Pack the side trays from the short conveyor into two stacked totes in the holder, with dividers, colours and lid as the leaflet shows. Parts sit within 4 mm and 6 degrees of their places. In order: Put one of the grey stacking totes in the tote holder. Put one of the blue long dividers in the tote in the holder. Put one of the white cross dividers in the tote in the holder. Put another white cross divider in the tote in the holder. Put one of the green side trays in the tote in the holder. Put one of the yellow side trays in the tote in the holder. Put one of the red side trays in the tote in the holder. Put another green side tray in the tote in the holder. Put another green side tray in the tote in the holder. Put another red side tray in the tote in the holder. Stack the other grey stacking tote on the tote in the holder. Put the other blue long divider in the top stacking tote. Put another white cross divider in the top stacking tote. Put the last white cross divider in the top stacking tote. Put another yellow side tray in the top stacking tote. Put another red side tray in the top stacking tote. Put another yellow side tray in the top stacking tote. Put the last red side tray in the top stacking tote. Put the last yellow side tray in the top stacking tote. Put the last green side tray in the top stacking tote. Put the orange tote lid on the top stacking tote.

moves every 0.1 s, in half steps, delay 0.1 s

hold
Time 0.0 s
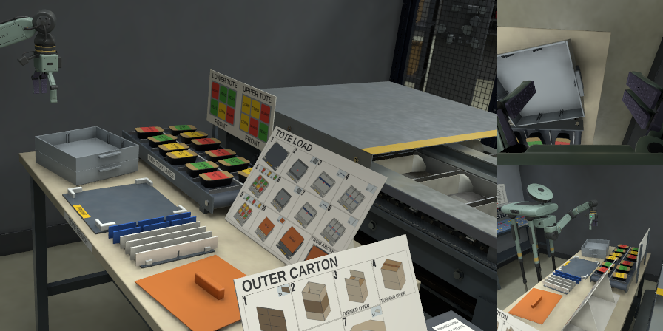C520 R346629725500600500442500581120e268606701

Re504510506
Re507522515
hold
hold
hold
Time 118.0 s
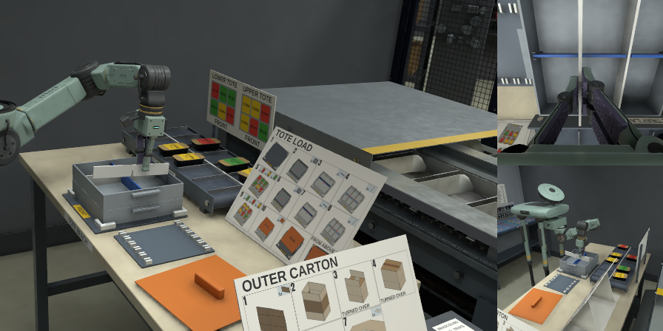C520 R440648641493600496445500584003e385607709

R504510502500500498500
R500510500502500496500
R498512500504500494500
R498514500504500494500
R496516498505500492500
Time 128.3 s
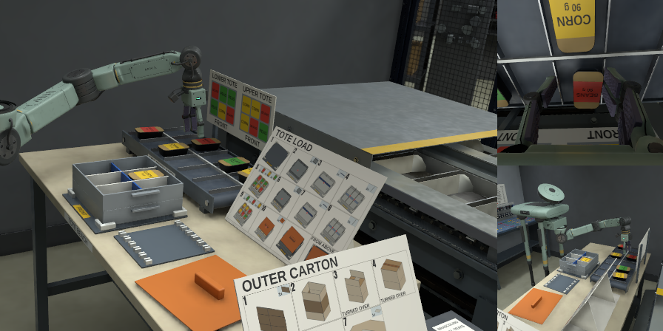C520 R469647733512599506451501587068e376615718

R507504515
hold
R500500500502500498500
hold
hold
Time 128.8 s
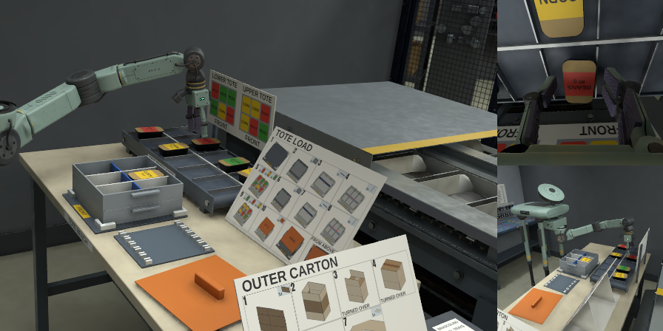C520 R471648737513599507451500587068e378616717

hold
hold
R502514500
R502528500
R502536500
R500532500500500500497
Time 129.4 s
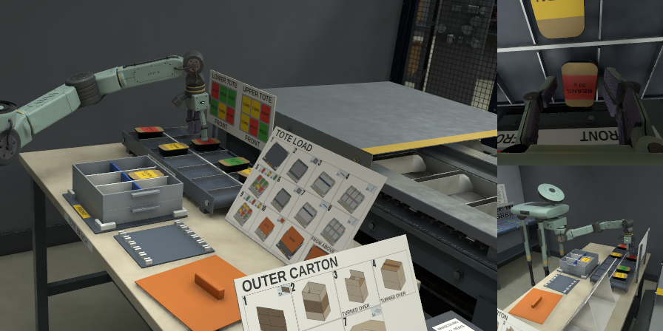C520 R471652737513599507451500587068e378618718

R500520500
hold
R500502500
R500500500500500500487
hold
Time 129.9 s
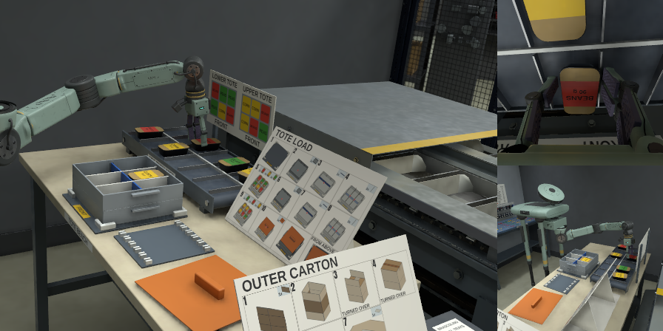C520 R471656737513599507451500587064e377620720

hold
hold
R500496500
R500480500
R496460494
R482448469500500502500
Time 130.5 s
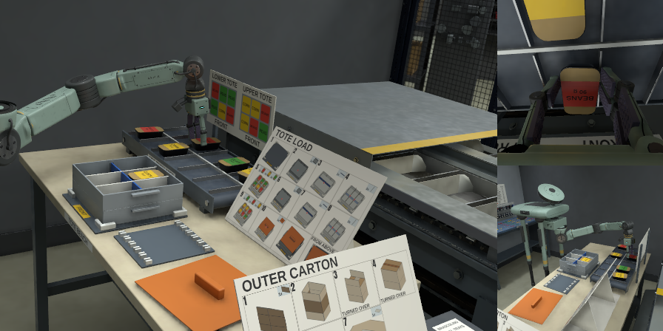C520 R471655737513599507451500587058e377619719

R465446439e469468506
R452462418498498504500e455472513
R445478405e453482516
R444492401496498504500e459492515
R442496399496498506500e465494511
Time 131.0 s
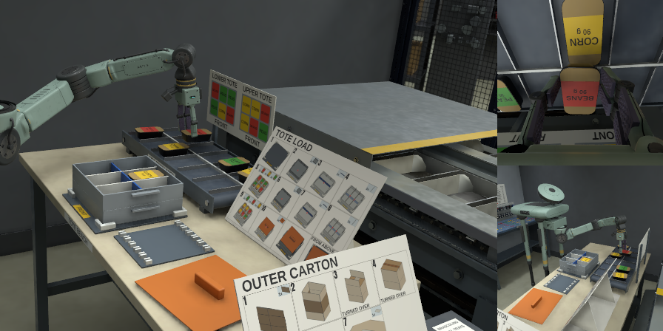C520 R462644722512599507450500587058e369613721

R442496399496498506500e471492508
R444494399496498506500e475492506
R442496399496498506500e482488503
R444496401e486486499
R442496399496498504500e490486497
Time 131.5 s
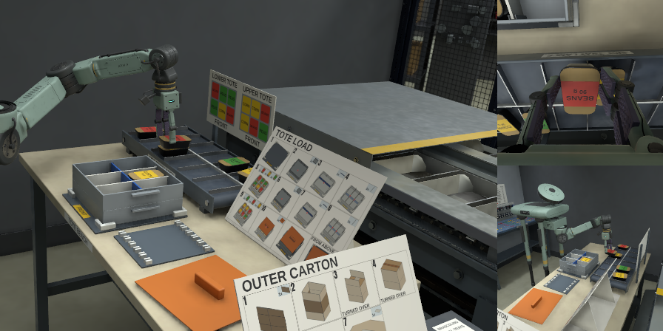C520 R448643699509599506449500586058e362611723

R444494399496498506500e494484496
R442494399496498506500e501482492
R444494401496498506500e503480490
R444494399e507478487
R444494399496498504500e513474483
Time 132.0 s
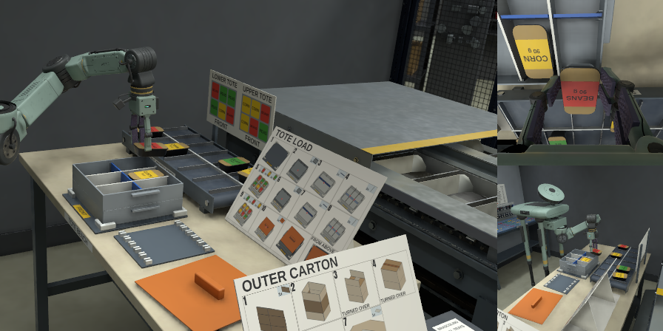C520 R432642671505600503447500585058e360606722

R442496399496498506500e518472479
R444496401e524476478
R446496401496498504500e546498482
R447498404496498504500e550498478
R458504424e540494479
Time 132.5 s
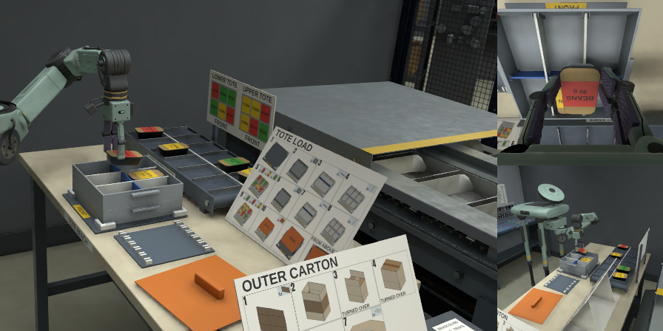C520 R417640645502600502446500584058e366600717

R472510452498500504500e531504486
R486506475e522512496
hold
R500500498
hold
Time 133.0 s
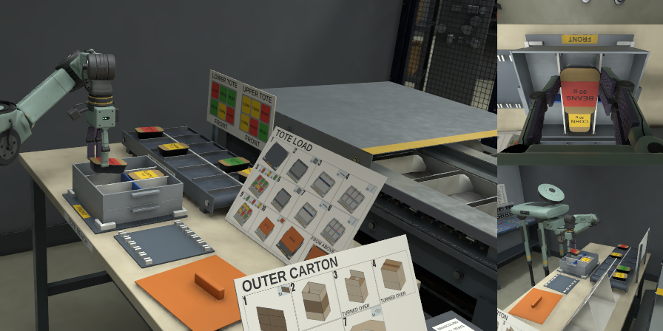C520 R410642634500600500445500584058e373601713

R500500500
hold
R500508500
R500526498
R498542498
R498550500
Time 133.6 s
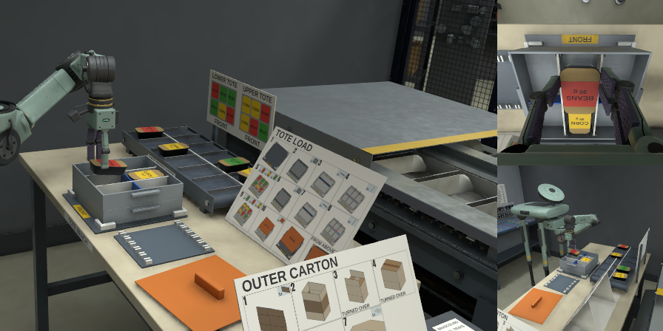C520 R410644633500600500445500584058e373602714

R500544500
R500534500
R500516500
R500506500
hold
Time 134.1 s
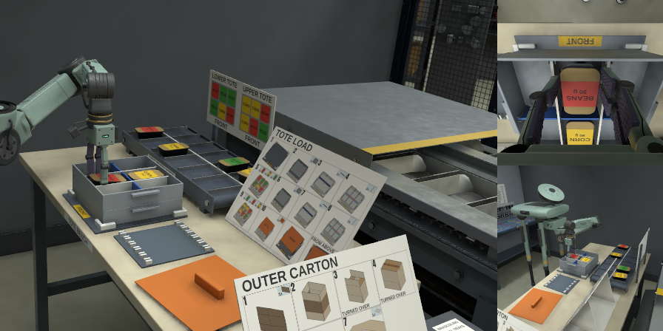C520 R410654633500600500445500584058e374605715

hold
R500500502500500500510
hold
R500500500
hold
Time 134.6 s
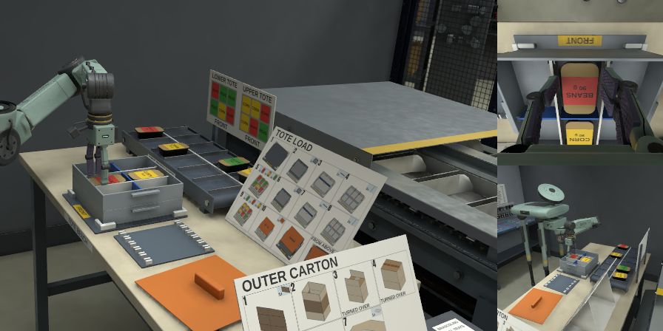C520 R410654633500600500445500584063e374606715

hold
hold
R502492502
R506474502500498500500
R527466510500498498500
R563474521502496496500
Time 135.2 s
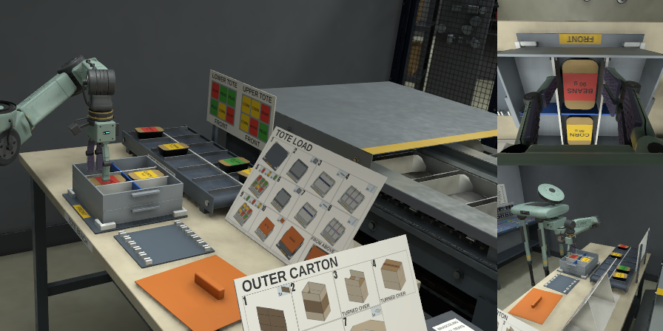C520 R411651634500600500445500583068e374605715

R592486533504494494500e517492487
R601494536504494494500e521494486
R601498538507494492500e525498484
R603500538507494492500e529502482
R603498538505494492500e530502480
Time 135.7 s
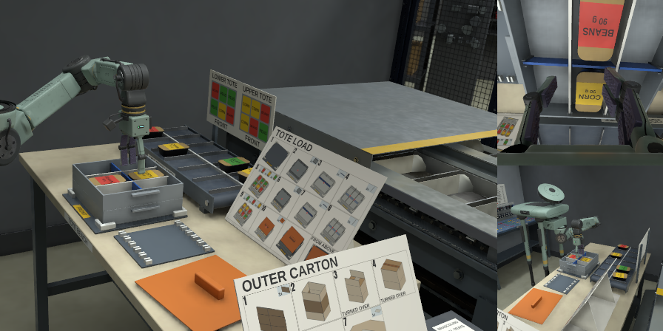C520 R435648642504600504441500580068e379604712

R603498538505494492500e534502477
R605498538507494490500e536502475
R603500536507494490500e538502471
R605500536507494490500e541504467
R605498538507494492500e543506463
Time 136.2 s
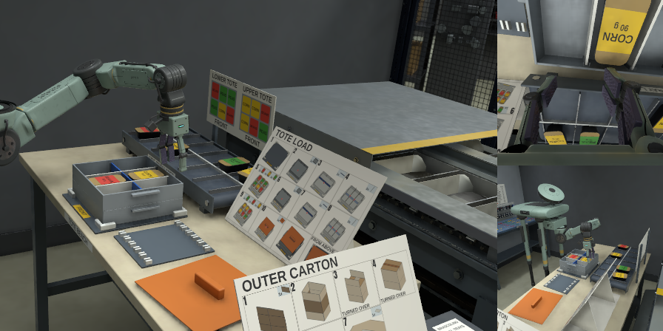C520 R462647652510599508436500577068e388605705

R603498538505494492500e543508461
R605498538505494490500e545508457
R605500536507494490500e548510450
R605498536507494490500e553512442
R605500536507494490500e553514434
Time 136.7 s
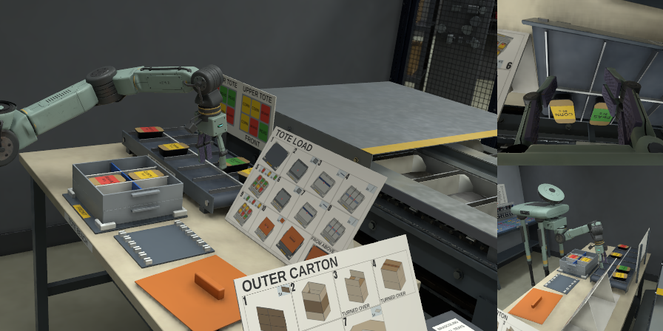C520 R489647662514598513432500573068e400607694

R603500536507494492500
R588504531507494492500
R564510523507496492500
R537510513
R518506505
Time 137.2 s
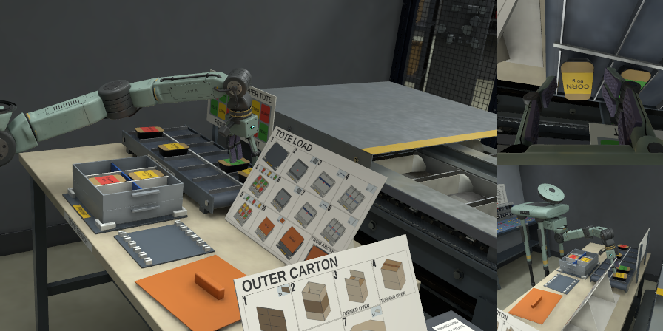C520 R511648669518597518429500570068e414612674

hold
hold
hold
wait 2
R502500498
hold
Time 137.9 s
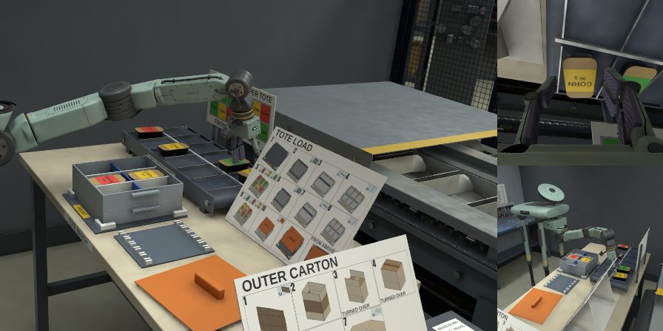C520 R512648670519596519429500570068e414613673

hold
hold
R500514500
R498530500
R498538502
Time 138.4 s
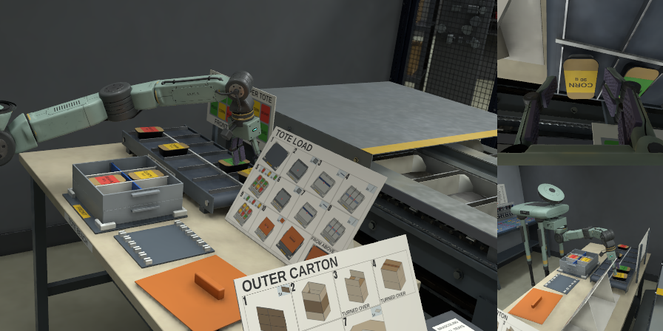C520 R512650669519596519429500570068e415613673

R500532502500500500497
R500520500
hold
hold
R500500500
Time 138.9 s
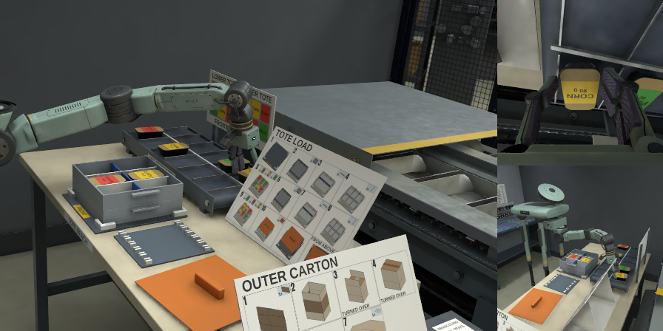C520 R512656669519596519429500570065e414616676

R500500500500500500489
hold
hold
hold
R500490500
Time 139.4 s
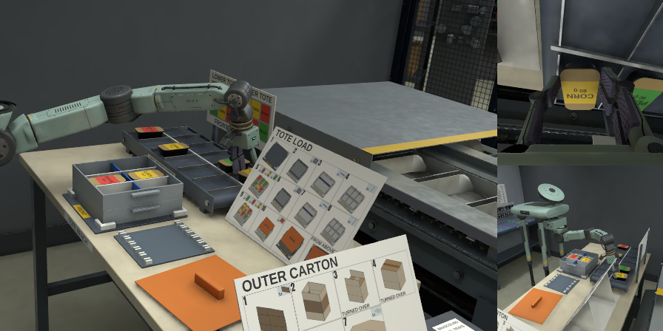C520 R512656669519596519429500570058e414616677

R500474500
R484456499500500502500e490472497
R456444497498502504500e470460528
R428448496496504504500
R408464497494506506500
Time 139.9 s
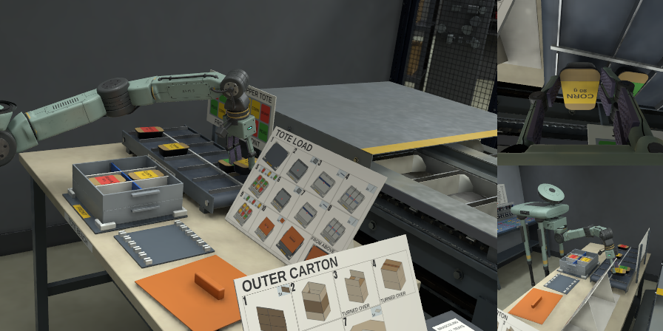C520 R506647669518597518429500571058e412611678

R396482496493508508500
R392490496491508509500e432482579
R394492496491508509500e435484567
R394492496493508510500e435488559
R392492494493508510500e435492555
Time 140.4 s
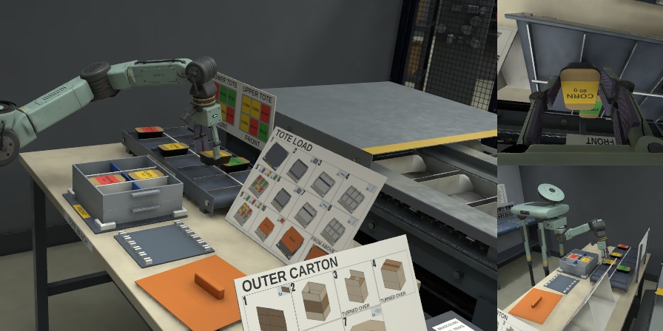C520 R480642668514598511434501575058e395605699

R392490494493506510500e434494551
R392490496493506510500e436496545
R392492496493508511500e437500541
R392492496493508511500e437502539
R396492496493508510500e437504535
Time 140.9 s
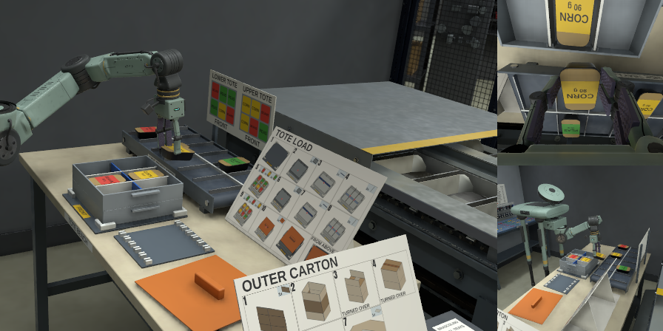C520 R452640667508600506440500580058e377603712

R394492494493508510500e435506533
R394494494493508510500e435508531
R410498495495506510500
R438504497495504508500
R464508499
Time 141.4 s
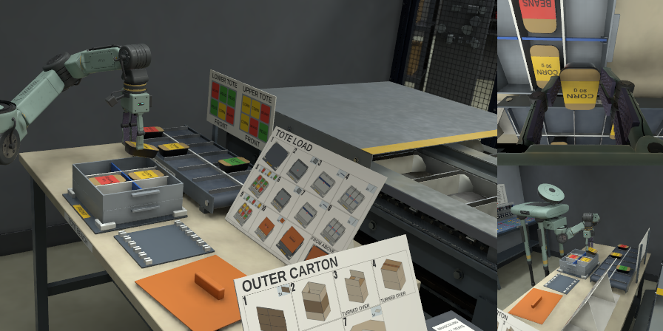C520 R426639666501600501445500583058e361605721

hold
R496500500
hold
hold
R500518500
R500536500
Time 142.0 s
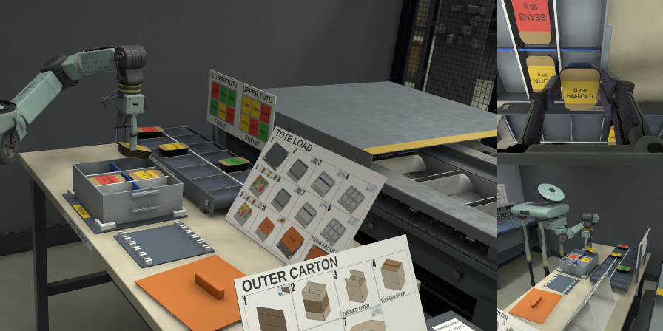C520 R423640666500600500445500584058e358606722

R502548500
R502548502
R500538502500502500500
R502526502
hold
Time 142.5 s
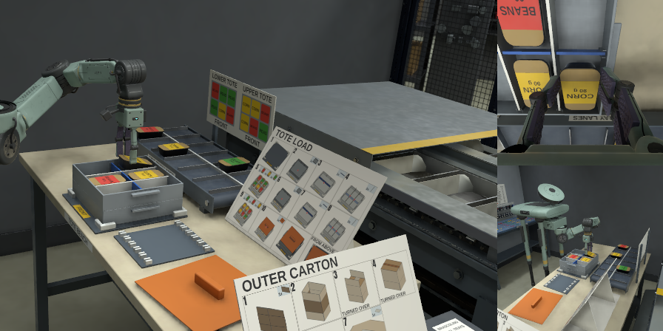C520 R424651666500600500445500584058e358612725

hold
R500500500
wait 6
R500502502500500500510
hold
hold
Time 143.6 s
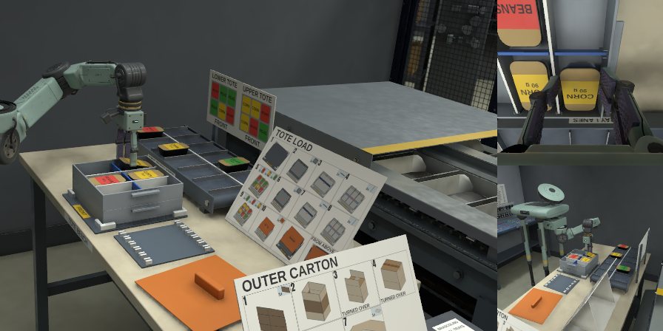C520 R424652666500600500446500584058e358613725

hold
hold
hold
R500492506e492492499
R499478516500500498500
R497474544502502496500
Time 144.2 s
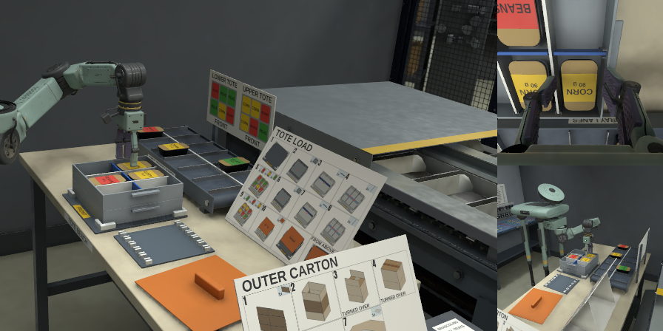C520 R424652667500600500446500584068e358612725

R494482578504502494500
R492490604505502492500e427504514
R491496614505504492500e415492509
R491498616507504492500e425502508
R491498614507504492500e441520509
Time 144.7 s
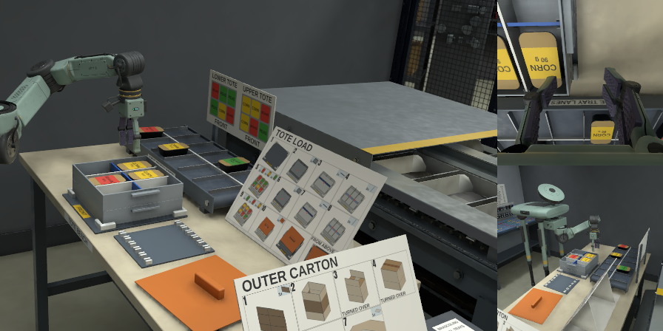C520 R422648687506600503448501585068e343612728

R491498614507504492500e440508503
R493498616507504490500e438496497
R493496614507504490500e448498496
R493498612507504492500e462514501
R493498616507504492500e470522504
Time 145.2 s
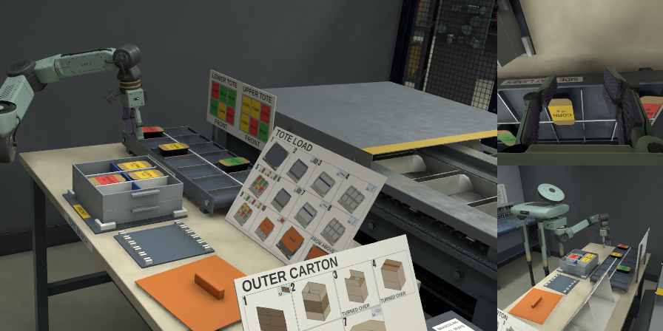C520 R421647717513599507451501587068e328614729

R491498616507504490500e476522504
R491500614505504490500e480524504
R493502612505504490500e488518503
R494506596505502492500
R496510572506502494500
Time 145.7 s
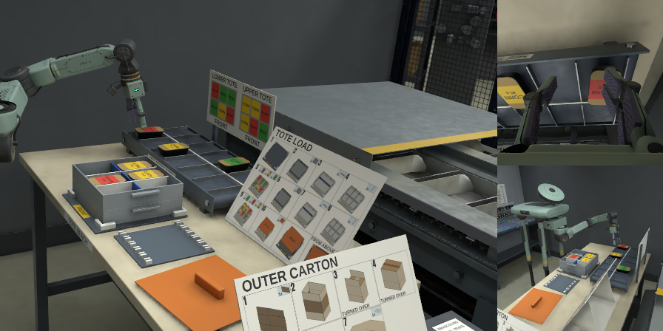C520 R419647744520598509454501589068e322620730

R499510540
R501506516502500498500
hold
hold
hold
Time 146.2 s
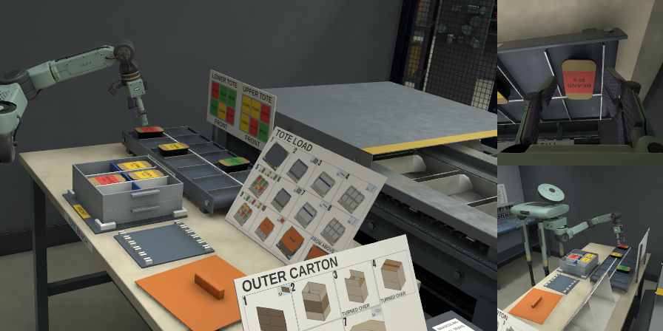C520 R418649757524596512455500590068e322623730

hold
R502514500
R502528500
R502536500
R500530498500502500497
R500520500
